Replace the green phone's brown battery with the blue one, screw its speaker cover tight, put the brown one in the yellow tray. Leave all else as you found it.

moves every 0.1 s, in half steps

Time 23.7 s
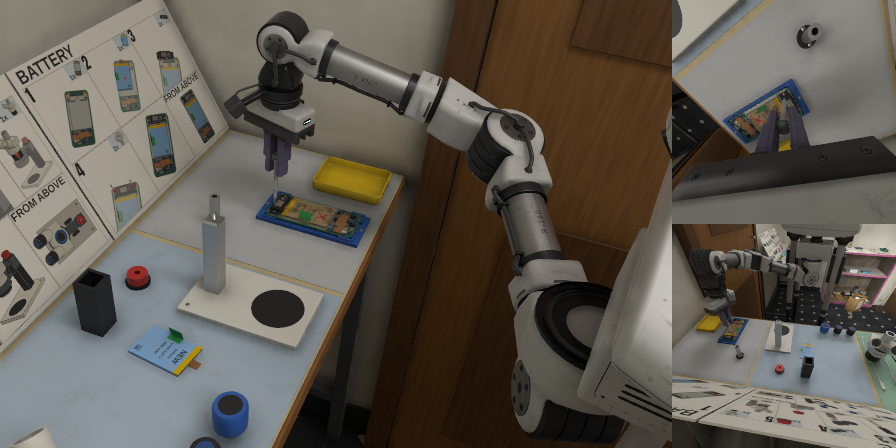C537 R489657482500600499427500568014e571619450

R500500498500616500500
R500500500502616500500
R500498500500616500500
R500500500500616500500e501490496
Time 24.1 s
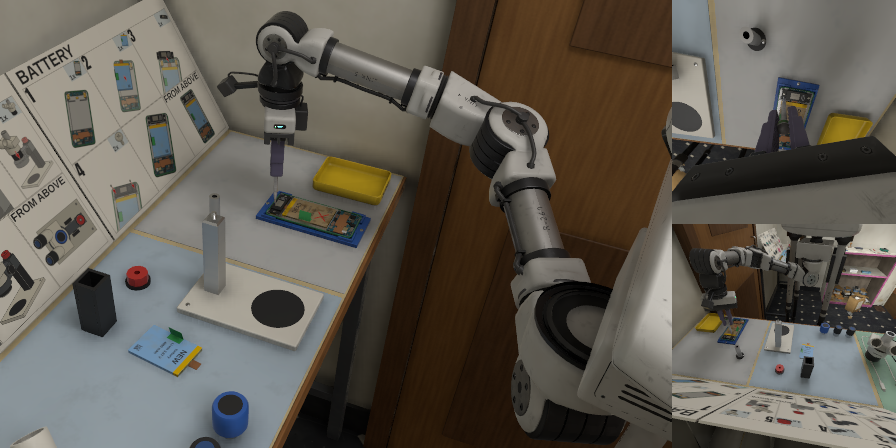C537 R489657482500600500503500600014e571615449

R500500500500618500500
R500500500500616500500
R500498500500616500500
R500498500500616500500
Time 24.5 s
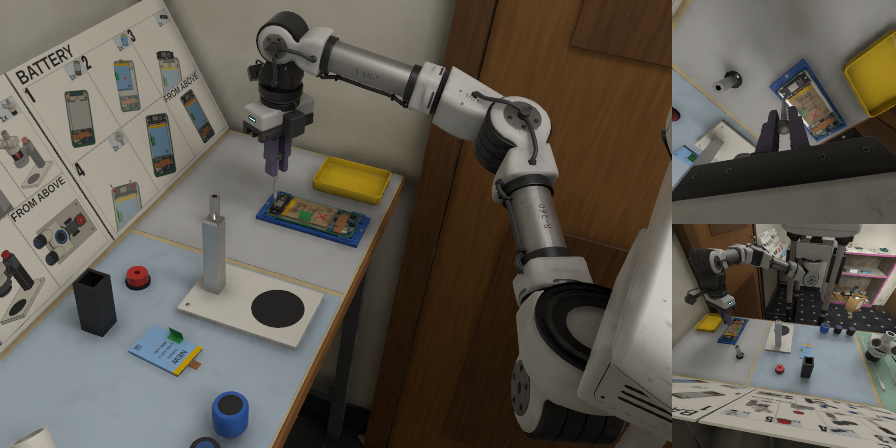C537 R489657482500600500577500563014e571612448

R500500500500616500500
R500500500500616500500
R500498500500618500500e498490496
R500500500500618500500
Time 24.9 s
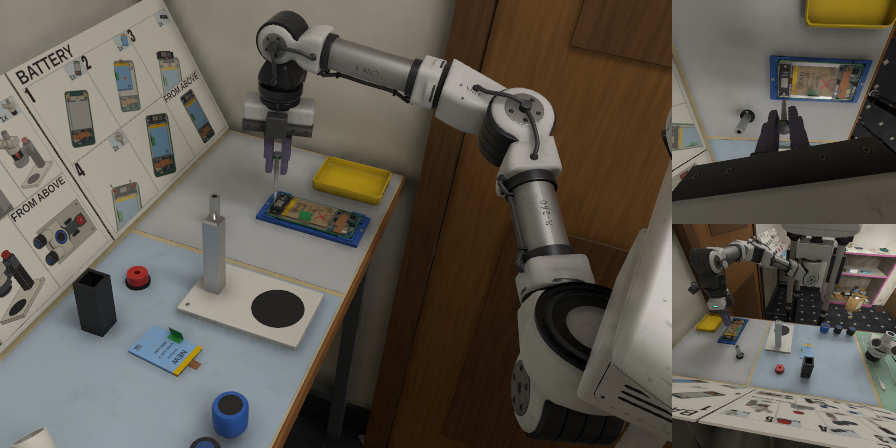C537 R489656482500600500599500483014e571609447

R500500500500616500500e499508504
R500498500500616498500
R500500500500616498500
R500500500500610500500
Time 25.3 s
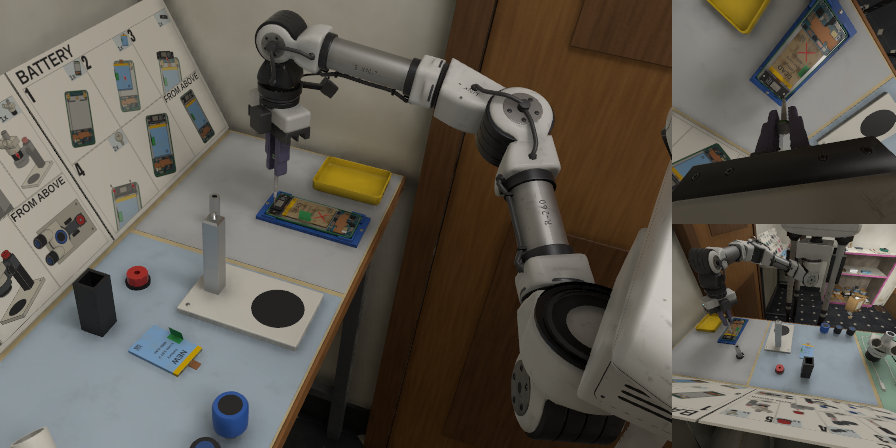C537 R489657482501600500552500415014e570608446

R500498500500588500500
R502500500500564500500e502494498
R500500500500534500500
hold
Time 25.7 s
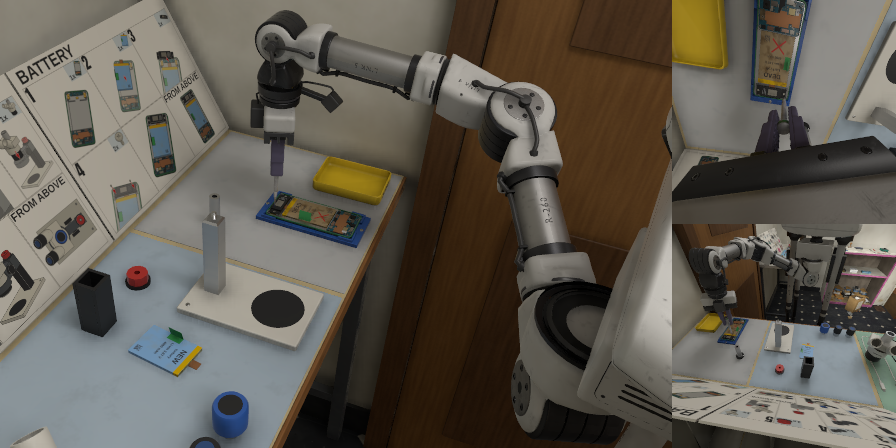C537 R489656482500600500506500400014e571606446

R500500500500502500500
hold
hold
R500506500
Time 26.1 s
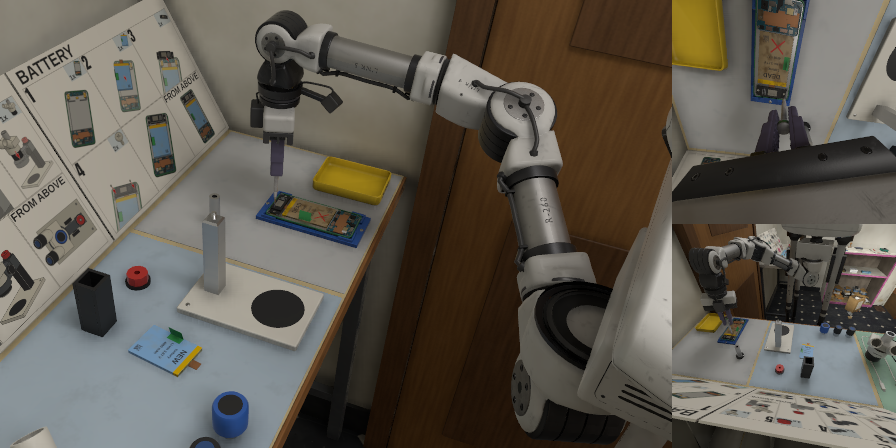C537 R489657482500600500505500400014e571606445

R500512500
R500516500
R500512500500496500500
R500506500500476500500
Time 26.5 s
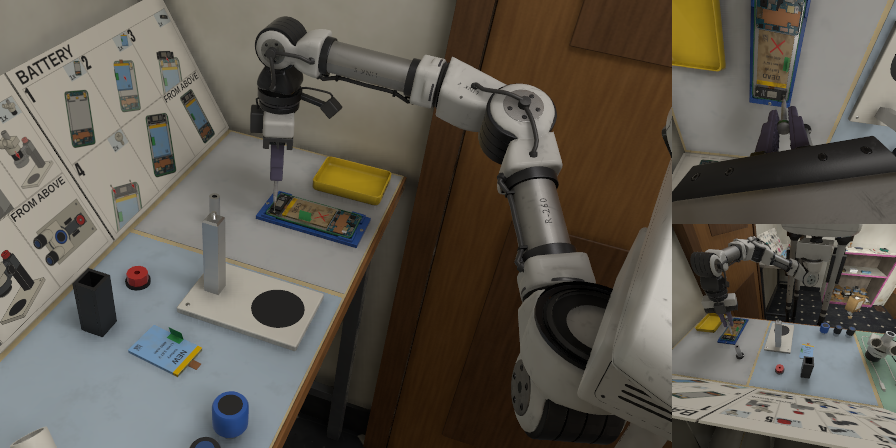C537 R489659482500600500508500400014e571607446

R500504500500450500500
R500504500500420500500
R500504500500398500500
R500504500500386500500
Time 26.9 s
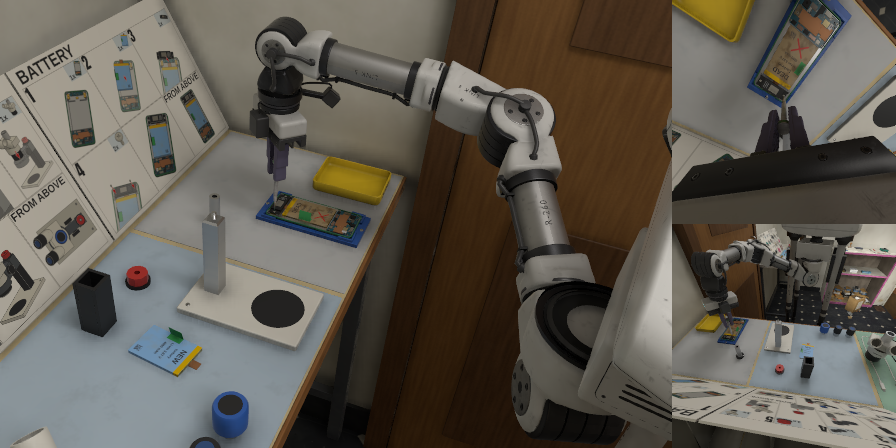C537 R489659482500600500556500417014e571610447

R500504500498382500500
R498504500498382500500
R498504500500382500500
R500504498500382500500
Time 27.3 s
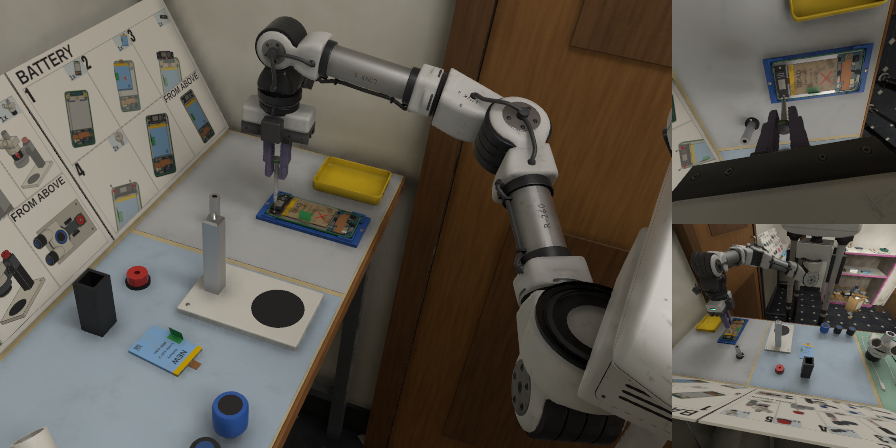C537 R489659482500600500599500487014e571614449

R500504498498384500500
R500504500498384500500
R498504500498382500500
R498504500498382500500
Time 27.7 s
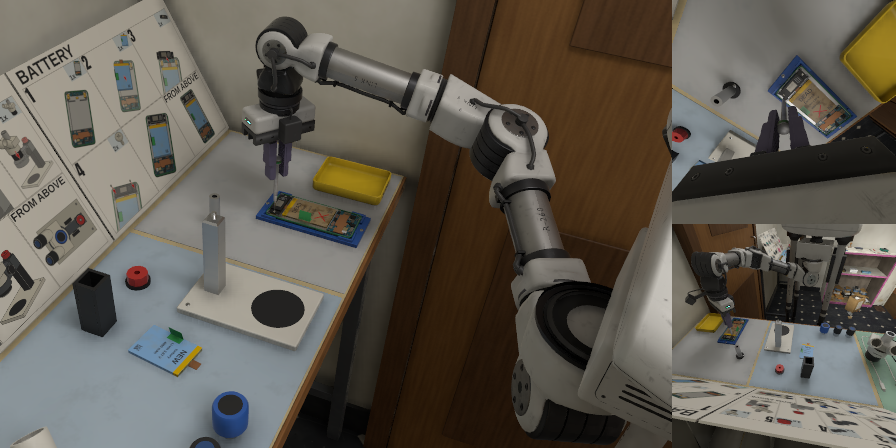C537 R489659482500600500575500566014e571617450

R500504498500382500500
R500504498500382502500
R500502500498382500500
R500502500498384500500
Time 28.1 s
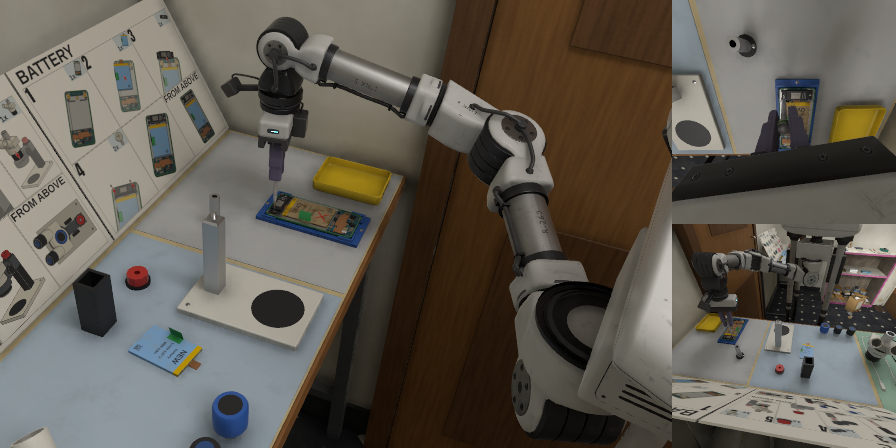C537 R489659482500600500500500600014e571620451

R500502500498384500500
R498502500500382500500
R498502500500382500500
R500502498500384500500e500498500
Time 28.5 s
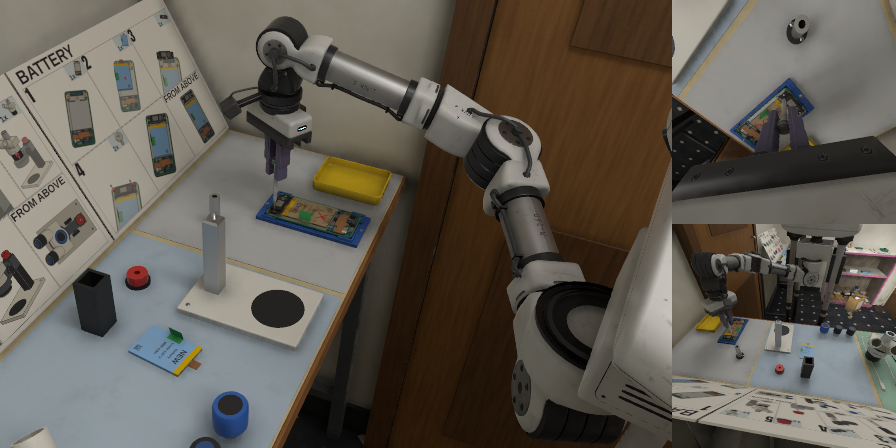C537 R489659482500600500425500566014e571622451

R500502498500384500500
R500502500500384500500e500498500
R500502500498384498500
R500502500498386498500
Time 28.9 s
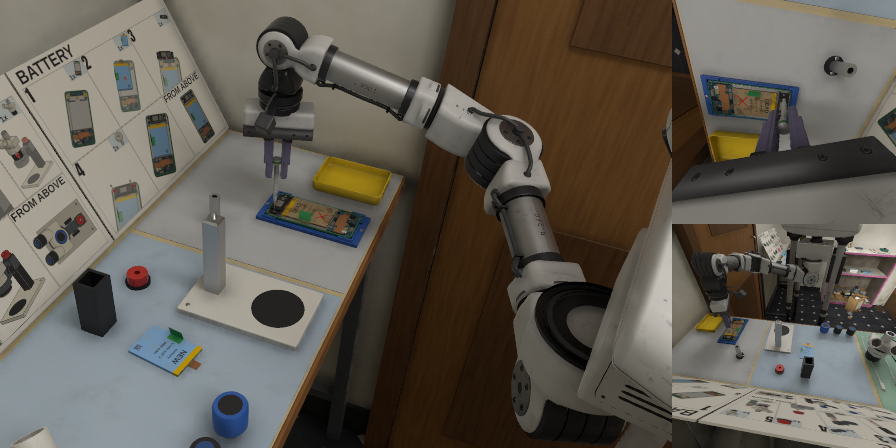C537 R489659482500600500401500487014e571622451

R498502500500390500500
R500502500500410500500
R500502500500436500500
R500494500500466500500
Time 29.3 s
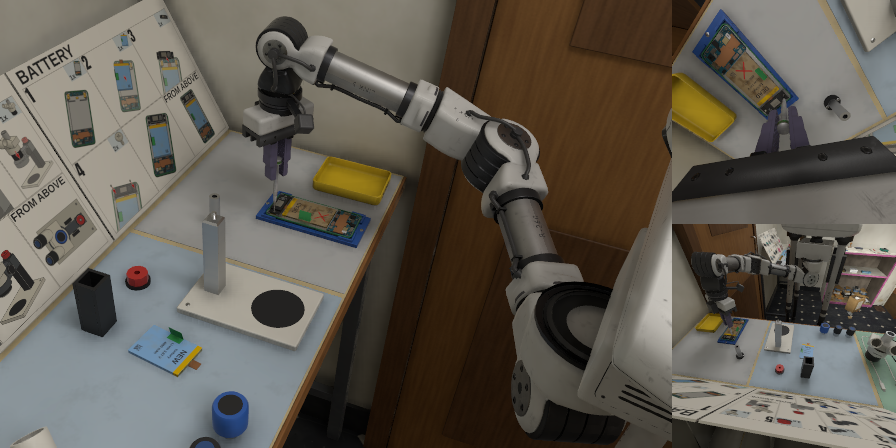C537 R489659482500600500430500429014e570624452

R500486500500492500500
R500486500500524500500
R500494500500550500500
R500500500500580500500
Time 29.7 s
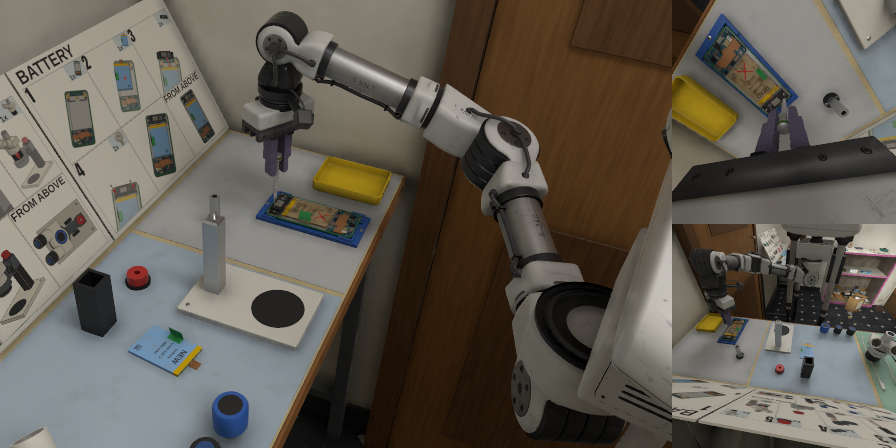C537 R489657482500600500421500439014e570622451

R500500500500602500500
R500498500500614500500
R500500500500616500500
R500500500500616500500
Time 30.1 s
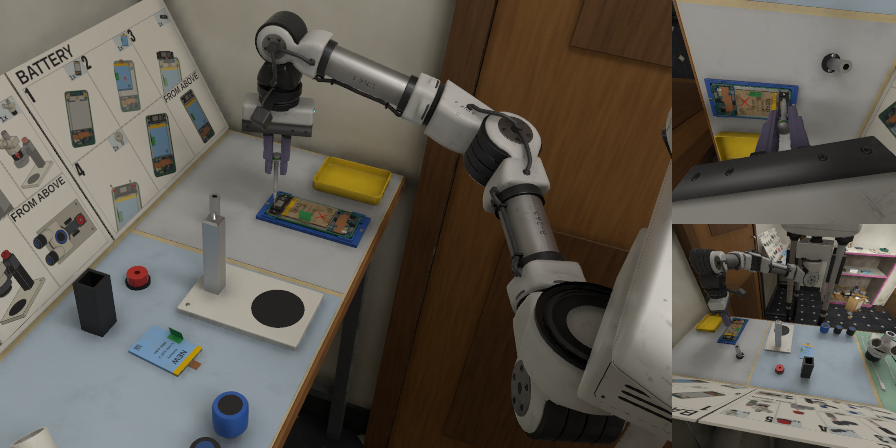C537 R489657482500600500401500513014e570620451

R500500500500614502500
R500498500500614502500
R500500500500616500500
R500500500500616500500
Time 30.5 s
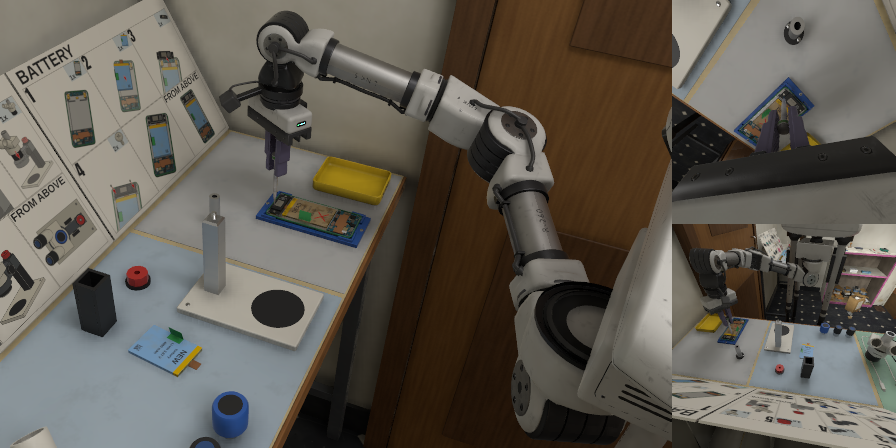C537 R489657482500600500453500588014e571617450

R500500500500616500500
R500498500500616500500
R500498500500616500500e500494498
R500498500500616500500
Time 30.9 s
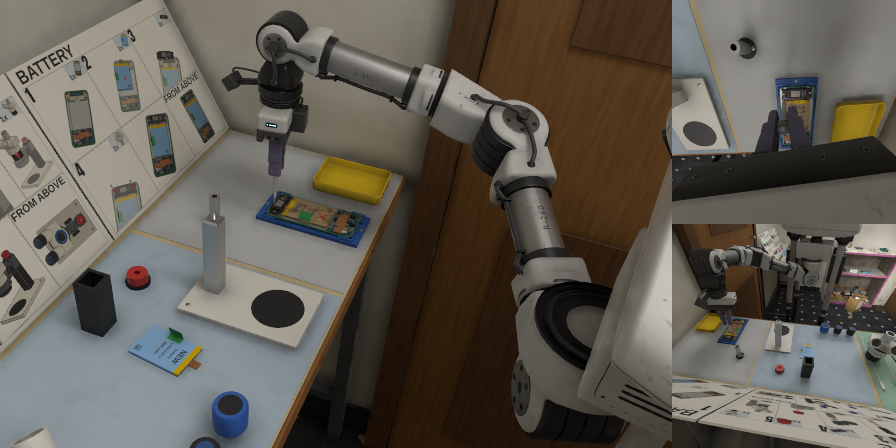C537 R489657482500600500525500597014e571615449

R500500500500616500500
R500500500500616500500
R500500500500616500500
R502500500500616500500
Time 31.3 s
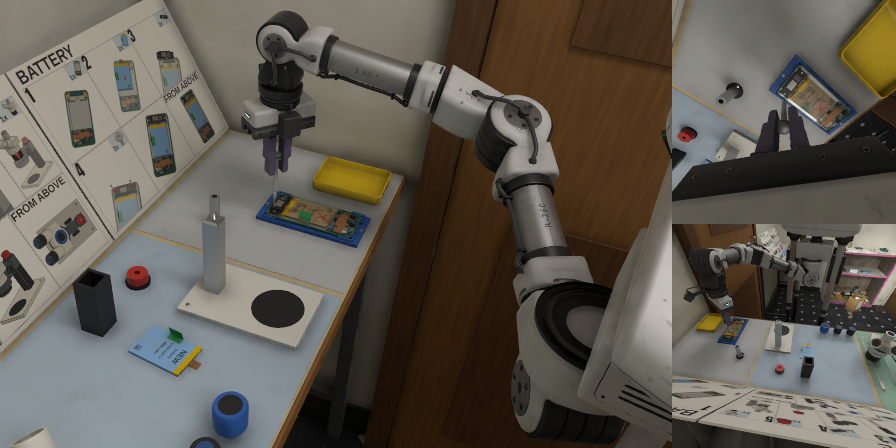C537 R489657482500600500589500545014e571612448

R500500500500614500500
R500500500500614500500
R500498500500616500500e499492496
R500498500500616500500e499510504
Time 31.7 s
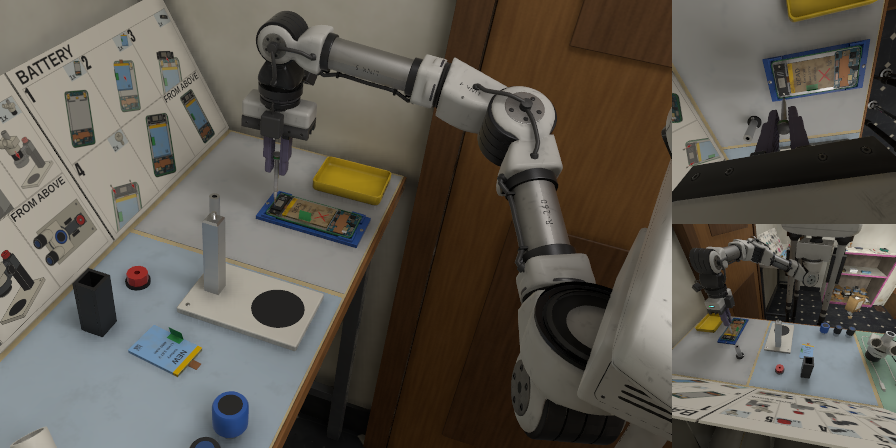C537 R489656482500600500593500463014e571608446

R500500500500616500500e499510504
R500500500500614498500
R500498500500610498500
R500498500500590500500
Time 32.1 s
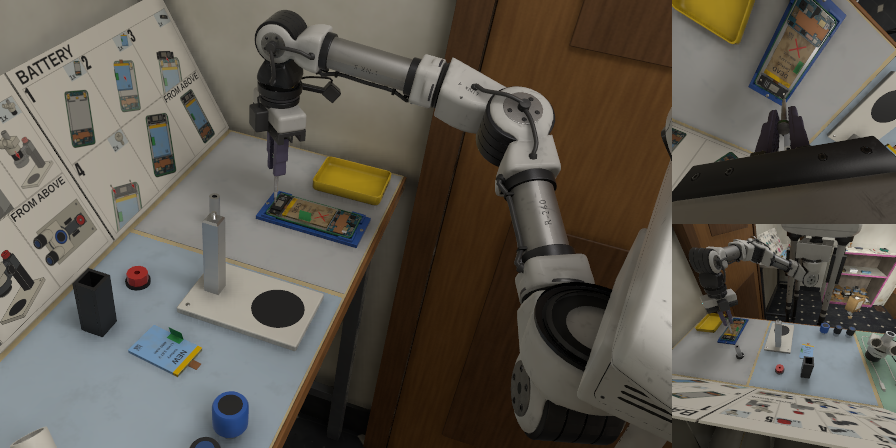C537 R489656482501600500535500406014e570608446

R500500500500562502500
R500500500500532500500
R500500500500512500500
R500500500
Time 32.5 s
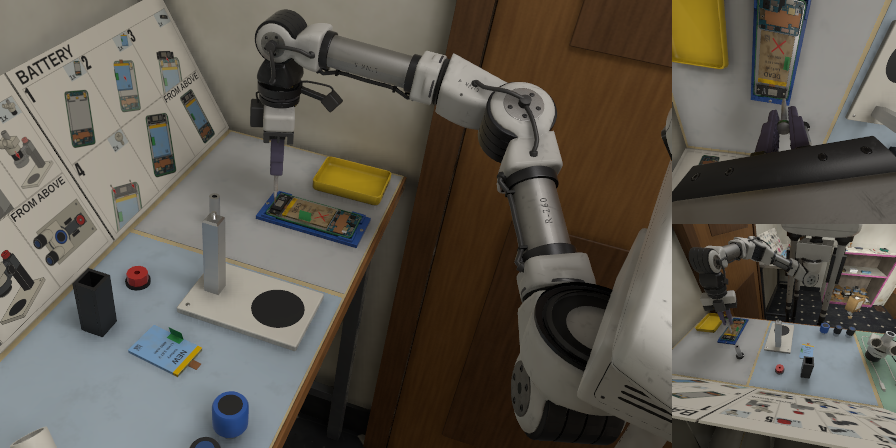C537 R489656482500600500506500400014e570606445

hold
hold
R500508500
R500514500
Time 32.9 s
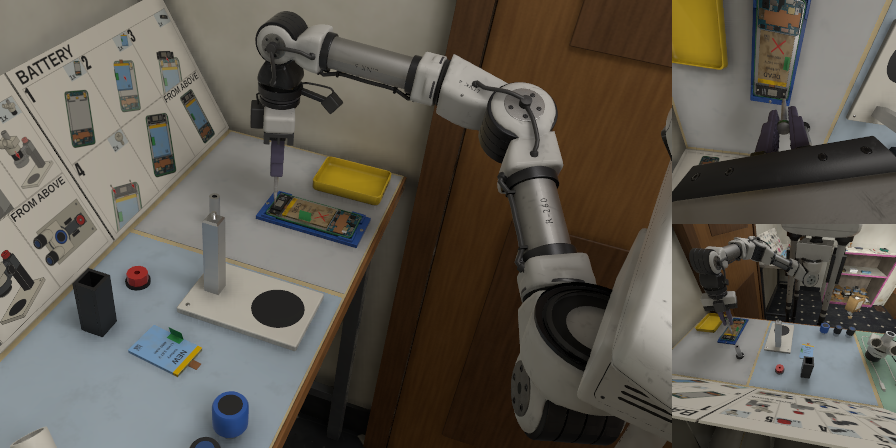C537 R489657482500600500506500400014e571606445

R500516502
R500512500500496500500
R500506500500476500500
R500504500500450500500
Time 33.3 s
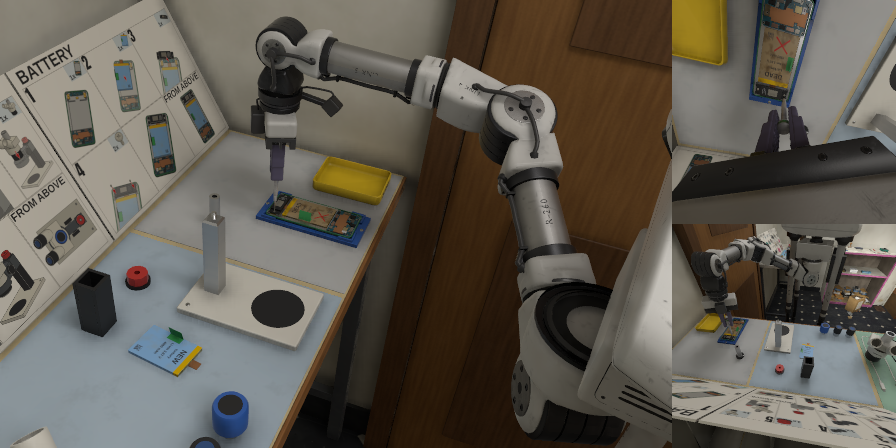C537 R489659482500600500518500402014e571608446

R500504500498420500500
R500504498500398500500
R500504498500386500500
R500504498500382498500
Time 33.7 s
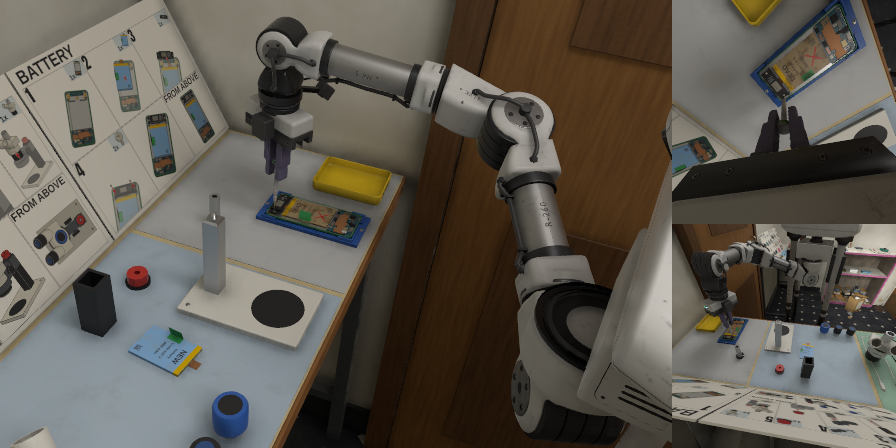C537 R489659482500600501579501439014e572611447

R500504500498382498500
R500504500498382500500
R500504500498384500500
R500504498500384500500
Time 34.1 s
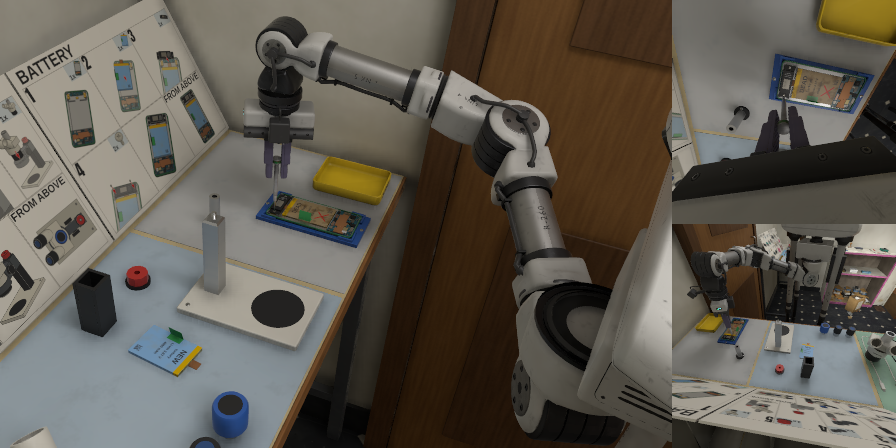C537 R489659482500600500596500529014e571616449

R500504498500382500500
R500504500500382500500
R500504500498382500500
R500504500498382500500
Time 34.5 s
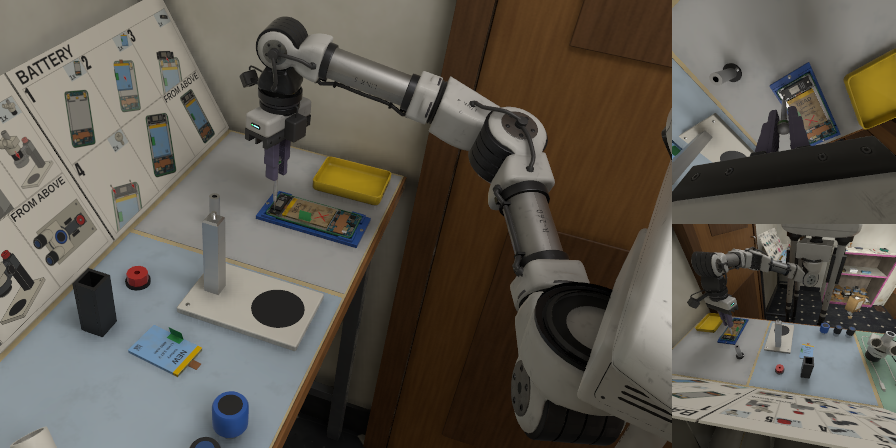C537 R489659482500600500550500587014e571618450

R500502500500382500500
R500502500500382500500
R500502500500384500500
R500502500498384500500
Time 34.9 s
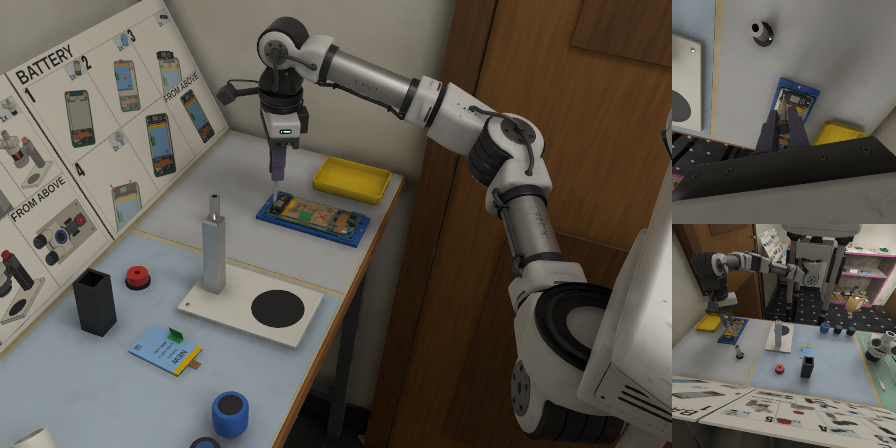C537 R489659482499600500468499595014e571621451

R500502500500384500500
R500502500500384500500
R500502500500384498500e498494498
R498502500500384498500
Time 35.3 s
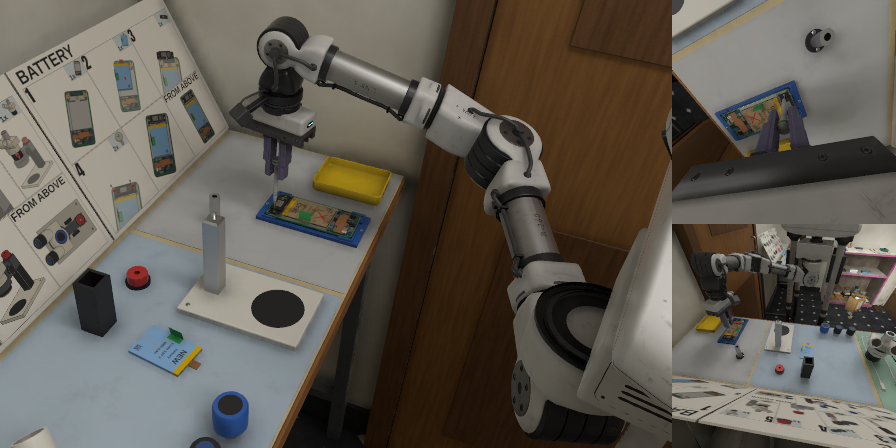C537 R489659482500600500404500528014e571622451

R500502500500384500500
R500502500500384500500
R500502500500384500500
R500502500500390498500
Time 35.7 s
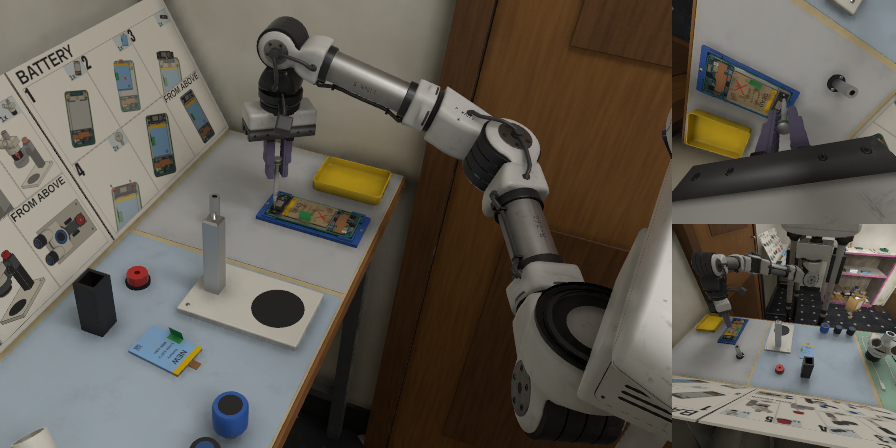C537 R489659482500600500415500448014e570624452

R500502500500412498500
R500502500500436500500
R500494500500466500500
R500486500
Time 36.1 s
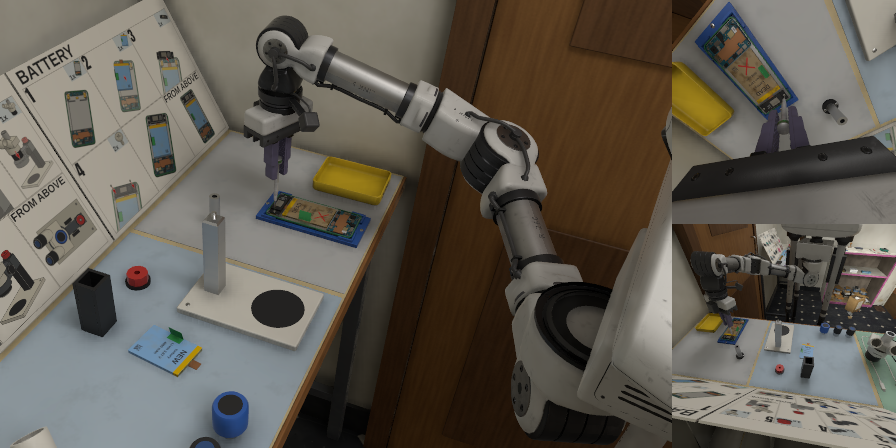C537 R489658482500600500434500425014e570624452

R500484500
R500490500
R500494500
hold
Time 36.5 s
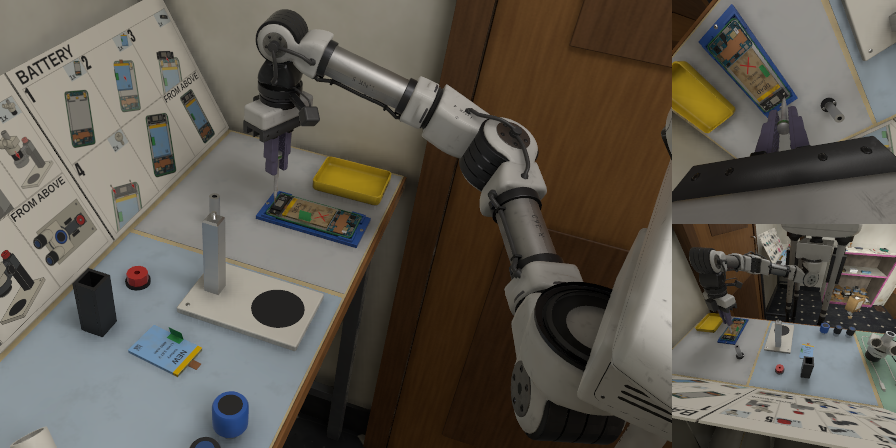C537 R489656482500600500434500425014e570623451

hold
hold
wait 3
R500500502500520500500
R501500504500546500500
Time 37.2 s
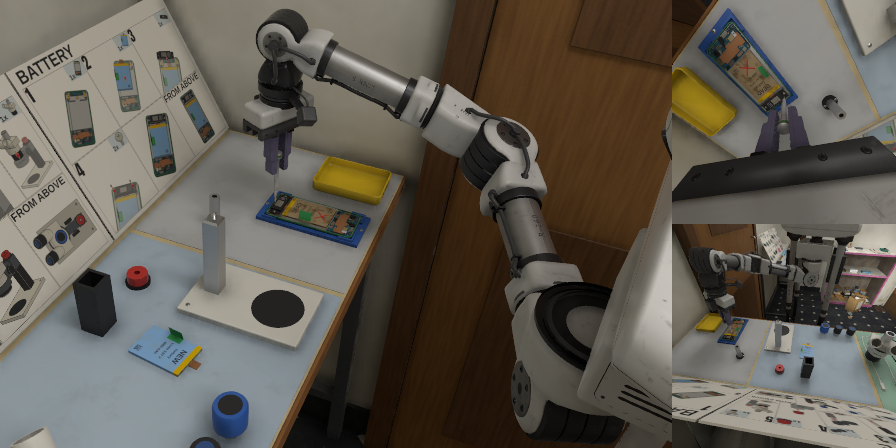C537 R489656482500600500426500432014e570623451

R501500506500576500500
R503500508500596500500
R503500508500606502500
R503502508500608502500
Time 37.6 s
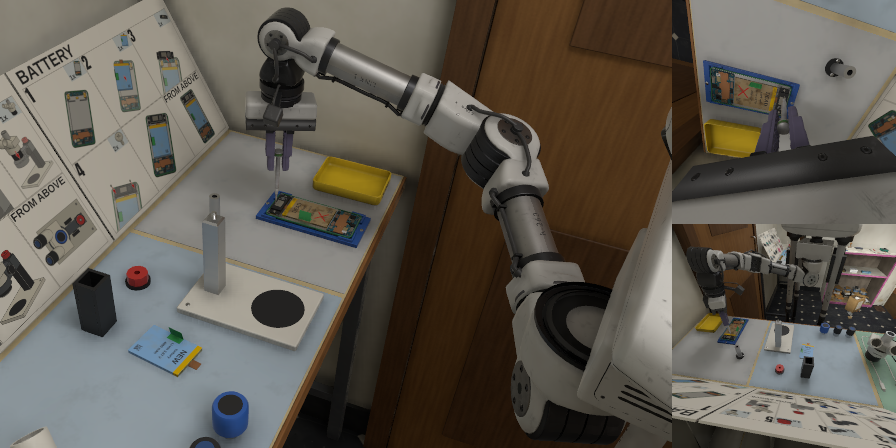C537 R489656484500600500400500496014e570621451

R503502508500610500500
R503500508500610500500
R503498508500610500500
R503500510500610500500
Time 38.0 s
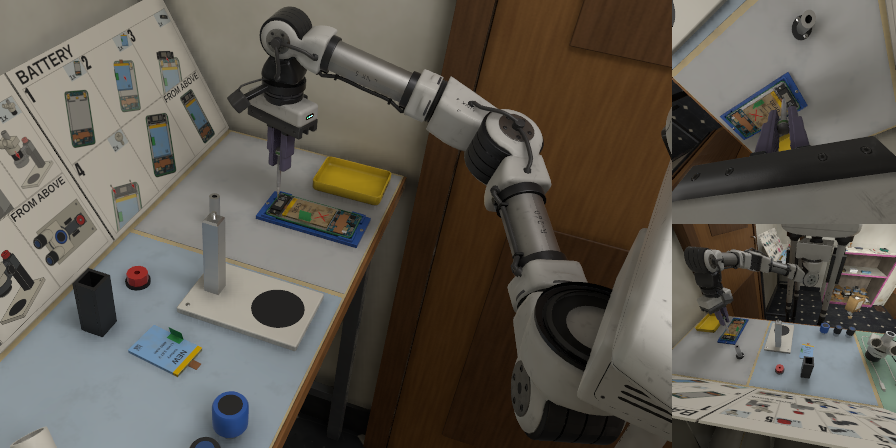C537 R490656486500600500428500569014e570619450

R503500510500608500500
R503500508500608500500
R503500508500610500500
R501500508500610500500
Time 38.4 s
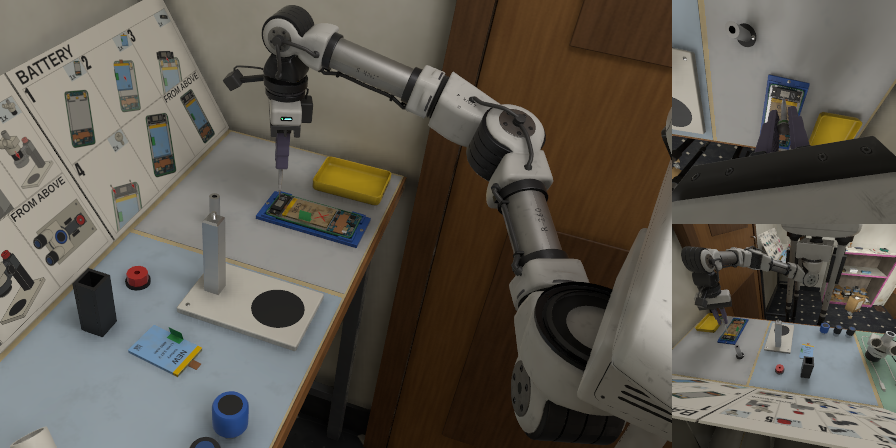C537 R491656488500600500500500600014e570617450

R501500510502610500500
R503500508502610500500
R503500508500610500500
R503500508500608500500
